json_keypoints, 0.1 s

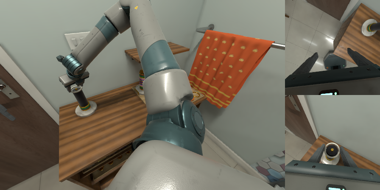R 684 -387 209, 63 -15 -77, -24 -97 0, 65. L 602 -27 306, 0 0 -100, 0 -100 0, 128. Base. Head -66 41. Camera 89 -79 603, 30 -69 -66, -92 -40 0
{"right": {"points": [608.9, -369.5, 301.3, 694.1, -346.3, 209.6, 674.0, -428.6, 209.3]}, "left": {"points": [601.8, -26.9, 425.5, 601.6, -100.7, 305.4, 601.5, 47.3, 305.7]}, "base": [0.0, 0.0, 0.000], "head": [-1.160, 0.718]}

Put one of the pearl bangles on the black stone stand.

{"right": {"points": [609.5, -369.5, 273.8, 694.2, -348.7, 182.2, 675.3, -426.2, 181.9]}, "left": {"points": [601.9, -26.8, 425.5, 601.6, -100.5, 305.4, 601.5, 47.5, 305.7]}}
